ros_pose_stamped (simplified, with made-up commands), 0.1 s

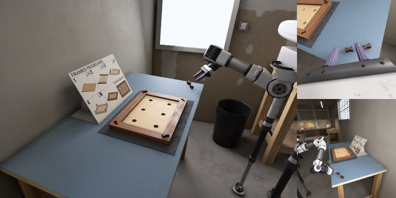R 583 -420 883, 77 21 -60, 27 -96 0, 52. Base. Camera 803 936 1407, 9 -88 -48, -99 -12 3
pose: {position: {x: 0.5825, y: -0.4204, z: 0.8830}, orientation: {x: -0.888, y: -0.120, z: -0.440, w: 0.061}}
gripper: {position: 0.0519}
base: {forward: 0.0000, left: 0.0000, turn_left: 0.000}

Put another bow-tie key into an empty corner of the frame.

pose: {position: {x: 0.5808, y: -0.4253, z: 0.8780}, orientation: {x: -0.888, y: -0.117, z: -0.441, w: 0.060}}
base: {forward: 0.0001, left: 0.0000, turn_left: 0.000}
